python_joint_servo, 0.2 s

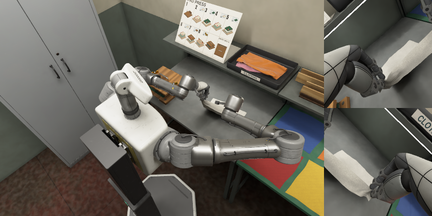R joints 69 61 -91 125 30 -58 84, 603 -142 975, 3 1 -100, 95 30 3, 0, tips 17 40 135, 26 53 135, 6 52 136, -11 47 60. L joints 50 38 -65 125 25 -92 80, 574 61 970, 0 0 -100, -99 10 0, 0, tips 17 -43 133, 25 -58 135, 6 -56 133, -11 -47 60. Torso joints 792. Base. Camera -179 -552 2050, 37 53 -76, 71 -69 -14
right.servo_j([1.208, 1.061, -1.584, 2.180, 0.519, -1.010, 1.458])
right.gripper.move(0.000)
right.move_thumb(0.017, 0.040, 0.135)
right.move_index(0.026, 0.053, 0.135)
right.move_middle(0.006, 0.052, 0.136)
right.move_ring(-0.011, 0.047, 0.060)
left.servo_j([0.873, 0.671, -1.141, 2.176, 0.436, -1.608, 1.388])
left.gripper.move(0.000)
left.move_thumb(0.017, -0.043, 0.133)
left.move_index(0.025, -0.058, 0.135)
left.move_middle(0.006, -0.056, 0.133)
left.move_ring(-0.011, -0.047, 0.060)
torso.move(0.792)
base.move(0.000, 0.000, 0.000)

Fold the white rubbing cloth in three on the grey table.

right.servo_j([1.274, 1.102, -1.585, 2.266, 0.595, -1.067, 1.479])
right.move_thumb(0.020, 0.064, 0.126)
right.move_index(0.023, 0.043, 0.131)
right.move_middle(0.005, 0.042, 0.130)
right.move_ring(-0.011, 0.046, 0.061)
left.servo_j([0.909, 0.689, -1.103, 2.240, 0.502, -1.657, 1.378])
left.move_thumb(0.018, -0.059, 0.127)
left.move_index(0.023, -0.050, 0.132)
left.move_middle(0.006, -0.050, 0.130)
torso.move(0.794)
